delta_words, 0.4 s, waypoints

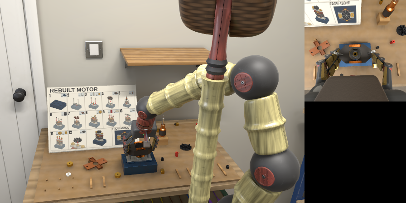R -22 663 1048, -10 89 45, 98 0 22, 101. Base. Camera 766, 2 39 92, 100 -5 0

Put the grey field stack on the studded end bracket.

R down 3 near 1 tipaway 0 close 9 B500500500
